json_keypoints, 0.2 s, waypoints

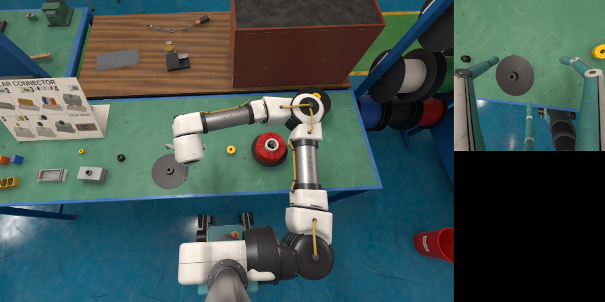R 403 154 126, 26 21 -94, -48 -82 -32, 148, tips 0 -81 200, 70 40 199, -70 40 199. Base. Camera 96 -7 984, 36 -1 -93, -5 -100 0
{"arm": {"points": [372.0, 128.4, 239.3, 443.2, 222.8, 152.8, 362.6, 85.0, 99.6], "thumb": [0.0, -80.9, 199.9], "index": [69.6, 40.2, 199.5], "middle": [-69.5, 40.2, 199.2]}, "base": [0.0, 0.0, 0.000]}

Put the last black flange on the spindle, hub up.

{"arm": {"points": [370.5, 192.2, 217.2, 431.2, 288.3, 124.4, 354.5, 144.8, 79.3], "index": [70.3, 40.9, 199.4], "middle": [-69.7, 40.1, 199.1]}}
